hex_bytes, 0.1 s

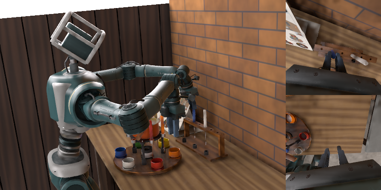R 80 529 1317, 0 100 -1, 51 -1 -86, 26. L 226 590 1817, 24 96 13, 46 0 -89, 14. Base. Camera 803, -2 27 96, 100 8 0

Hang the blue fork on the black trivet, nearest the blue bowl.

800800800800800800C4A832800750800800800FF3800800800
